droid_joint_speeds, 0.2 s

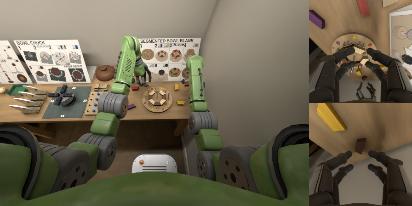R joints 1 5 56 45 86 164 128, 509 -280 67, -23 -30 -93, 85 -52 -5, 36, tips 19 -26 146, 18 26 147, -18 26 146, -18 -26 147. L joints -9 23 54 31 139 144 -63, 591 56 125, -10 -24 -96, 94 -34 -2, 26, tips 18 21 146, 18 -21 147, -18 -21 146, -18 20 146. Torso joints 683. Base. Head 0 60. Camera 102 0 712, 49 0 -87, 0 -100 0

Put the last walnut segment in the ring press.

[0.00, 0.05, -0.17, 0.09, 0.04, -0.06, 0.09, 0.72, 0.000, 0.000, 0.000, 0.000, 0.000, 0.000, 0.000, 0.000, 0.000, 0.000, 0.000, 0.000, 0.29, -1.01, 0.99, 0.33, -0.65, 0.40, 0.00, 0.80, 0.000, 0.000, 0.000, 0.000, 0.000, 0.000, 0.000, 0.000, 0.000, 0.000, 0.000, 0.000, 0.000, 0.000, 0.000, 0.00, 0.00, 0.00]
